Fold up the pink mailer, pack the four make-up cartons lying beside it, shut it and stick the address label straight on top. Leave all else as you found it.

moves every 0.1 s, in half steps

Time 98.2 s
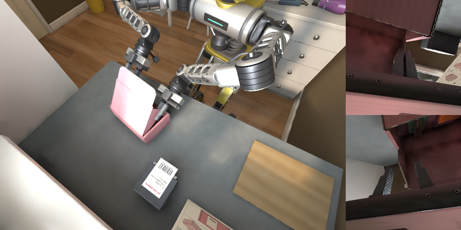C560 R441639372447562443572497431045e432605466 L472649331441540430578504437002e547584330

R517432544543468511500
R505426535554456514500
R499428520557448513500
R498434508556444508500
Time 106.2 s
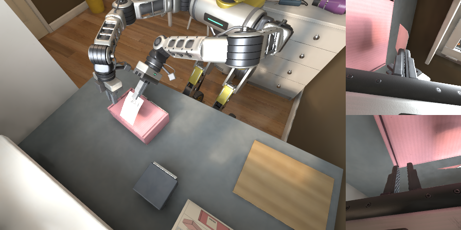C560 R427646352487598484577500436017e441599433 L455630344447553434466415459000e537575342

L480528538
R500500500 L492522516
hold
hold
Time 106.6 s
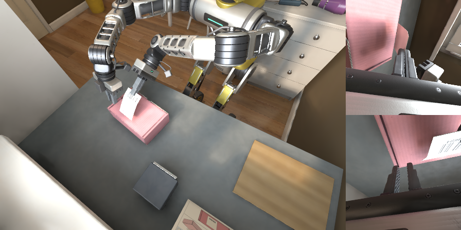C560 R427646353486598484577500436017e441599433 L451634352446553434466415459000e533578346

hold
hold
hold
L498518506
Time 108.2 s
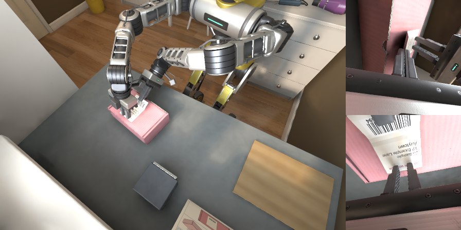C560 R440656340486598484577500436017e449603421 L454652357446553435466415459000e527588348

L500502500500500500510
R498514499
hold
hold
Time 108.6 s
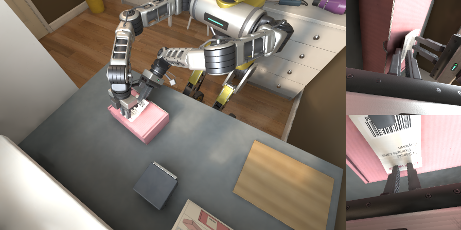C560 R440656340486598484577500436017e449603421 L454653357446553435466415460010e527588348

L501500502
L514500518
L529498532500500500520
L545490526
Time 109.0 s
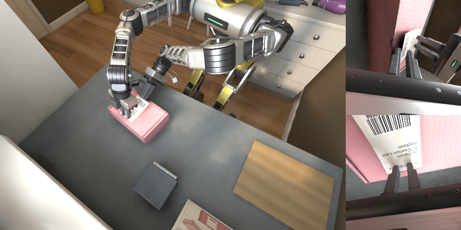C560 R440656340486598484577500436017e449603421 L458652361446552434467415460026e527587348

L555486510
L554480483
R499512502 L549474461
R501500502 L550472453e552464460
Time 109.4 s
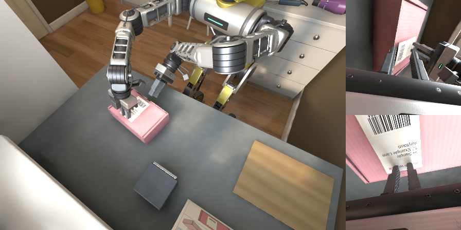C560 R440656340486598484577500436017e449603421 L469648359446553435466415460030e534582342

R506486508 L549474455e553466462
R521484528 L544476460e552472466
R534492544 L538478467
R526512534 L522488481
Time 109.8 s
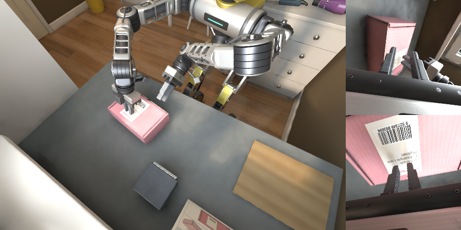C560 R445654345486598484577500436017e445602426 L479642350445553435466415460030e545576335

R513526514
R503524503 L501500498
R501512502
R503500505e499490504
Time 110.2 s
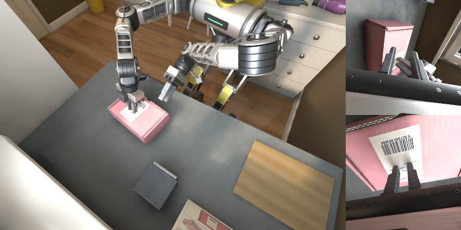C560 R446656347486598483577500436017e444603427 L480641349446553435466415460030e546576335

R508486510
R522482526
R534492542
R526514534
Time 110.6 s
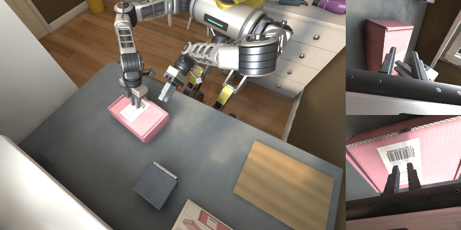C560 R451654352486598484577500436017e442601431 L480641349446553435466415460030e546576335

R512528516
R503522503 L500502500
R502514501
hold
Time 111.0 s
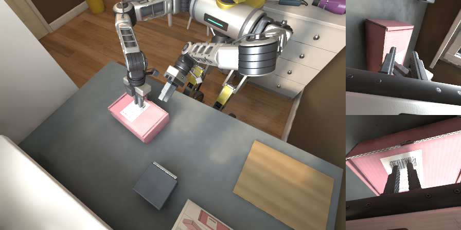C560 R452657354486598484577500436017e441602433 L480642349446553434466415460030e546576335

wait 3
L499500498
hold
hold
L499502498
hold
R502512501
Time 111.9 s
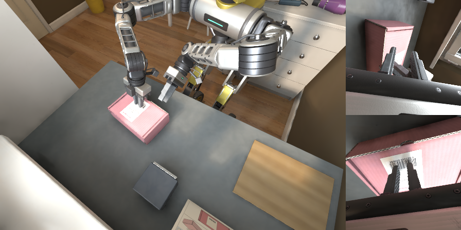C560 R452657354486598484577500436017e441602433 L480642349446553434466415460030e546576335

R502500501
R499482502 L502498499500500500530
R486456513 L516486494
R471438525500500500540 L532472488
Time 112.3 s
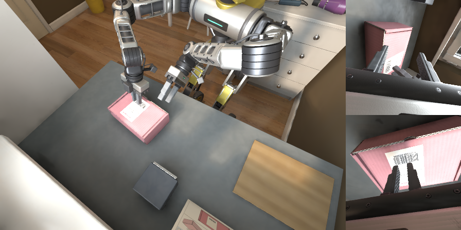C560 R450650356486598484577500436017e440600434 L482640348446553434466415460060e548575334

R461440537500500500540 L548458482e557466480
R457448545500500500540 L556452477e570462479
R456450550500500500513 L549460480e564472484
R458454551 L537472487e551482489
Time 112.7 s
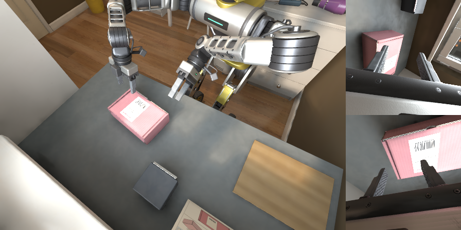C560 R441639366486598484577500436069e436594444 L493631343446553435466415460060e562569330

R465462540 L519484492
R474470528
R486484515
R495496505500502500500
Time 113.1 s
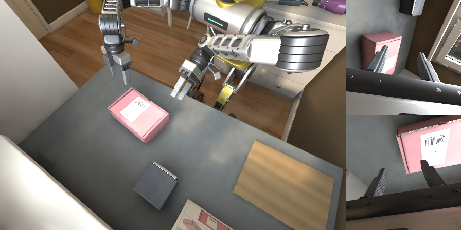C560 R436633372487598484577500436069e435592451 L495629343446553434466415460060e565567329

hold
R500502500
hold
hold
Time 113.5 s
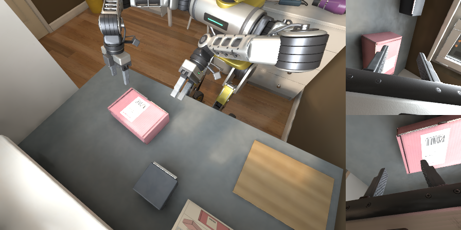C560 R436633372486598484576500435069e435592451 L495629343446553434466415460060e565567329

hold
hold
hold
hold
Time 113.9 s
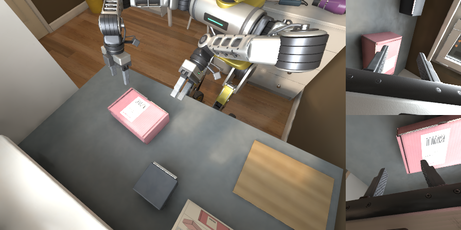C560 R436633372486598484576500435069e435592451 L495629343446553434466415460060e565567329

done
